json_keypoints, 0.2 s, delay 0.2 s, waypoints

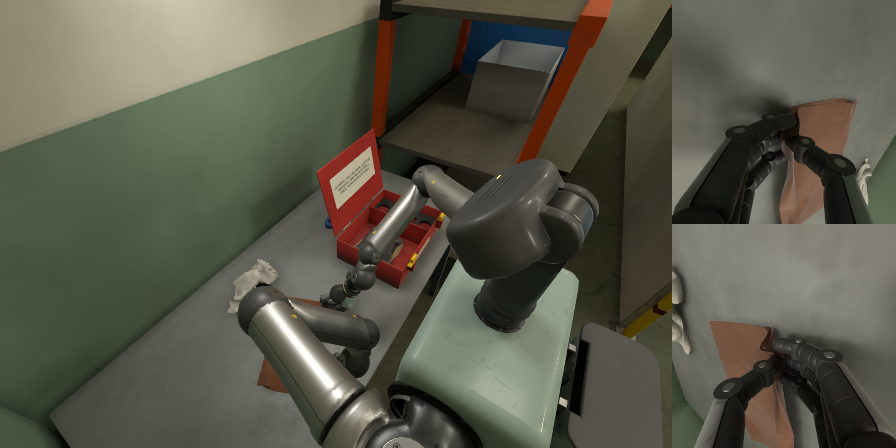R 485 -149 27, 45 21 -87, -79 -37 -50, 1, tips 0 -10 145, 23 -2 143, 0 9 148, -23 -1 146. L 369 81 26, 45 21 -87, 79 36 50, 0, tips 0 9 144, 23 3 143, 0 -8 148, -23 2 145. Base. Camera 102 329 1016, 43 -59 -69, -82 -58 -1
{"right": {"points": [431.3, -174.7, 131.2, 493.1, -145.2, 32.1, 476.7, -152.9, 21.7], "thumb": [0.0, -10.0, 145.3], "index": [23.0, -2.3, 143.4], "middle": [0.0, 8.6, 147.9], "ring": [-23.0, -1.0, 145.6]}, "left": {"points": [314.5, 56.2, 130.7, 376.6, 84.5, 31.4, 360.8, 77.3, 21.5], "thumb": [0.0, 9.5, 144.2], "index": [23.0, 2.9, 143.4], "middle": [0.0, -7.7, 147.6], "ring": [-23.0, 2.3, 144.7]}, "base": [0.0, 0.0, 0.000]}

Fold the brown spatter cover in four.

{"right": {"points": [429.2, -176.2, 130.2, 490.8, -146.9, 31.0, 475.0, -154.2, 21.0], "thumb": [0.0, 5.5, 137.8], "index": [23.0, -3.0, 143.5], "middle": [0.0, -3.8, 143.2], "ring": [-23.0, -6.3, 143.0]}, "left": {"points": [312.2, 56.2, 129.7, 373.6, 83.8, 29.8, 357.5, 76.4, 19.9], "thumb": [0.0, -2.4, 138.4], "index": [23.0, 2.7, 143.5], "middle": [0.0, 3.3, 143.0], "ring": [-23.0, 5.6, 142.9]}, "base": [0.0, 0.1, 0.000]}
